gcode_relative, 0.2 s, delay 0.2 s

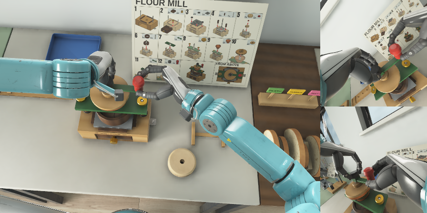R 474 -64 254, 0 91 -42, 97 11 24, 23, tips 15 27 125, 23 65 126, 6 65 126. L 473 25 261, 0 -1 -100, -100 5 0, 23, tips 15 -28 124, 24 -67 125, 6 -66 124. Base. Camera 111 -128 918, 42 1 -91, 6 -100 2

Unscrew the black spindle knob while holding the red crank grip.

T1 G91 G1 X0.0 Y0.0 Z0.0 A0.0 B0.0 C0.0 S20.5
T2 G91 G1 X-0.2 Y0.0 Z0.0 A0.0 B0.1 C22.8 S8.2
T2 M100 (thumb) 0.2 2.5 1.6
T2 M100 (index) 0.3 -1.2 0.9
T2 M100 (middle) -0.6 -1.2 1.1
